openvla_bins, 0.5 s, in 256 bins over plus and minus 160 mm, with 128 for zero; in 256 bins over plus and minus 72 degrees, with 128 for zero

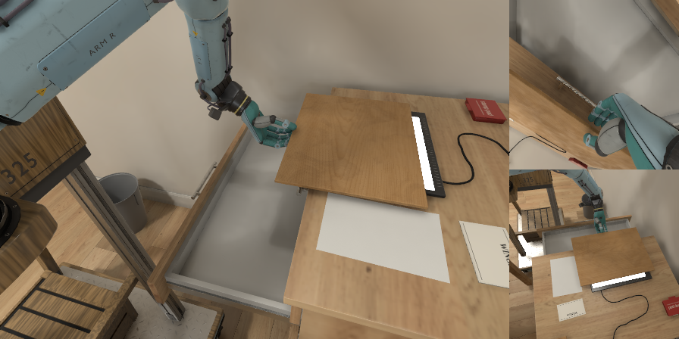R 95 -94 778, 97 14 -21, 3 76 65, 22, tips 15 28 124, 22 65 125, 4 65 125, -13 66 121, -28 66 109. Camera 1290, -3 -76 -65

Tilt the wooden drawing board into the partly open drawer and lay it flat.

150 131 122 128 129 129 56 128 128 128 128 128 128 128 128 128 128 128 128 128 128 128
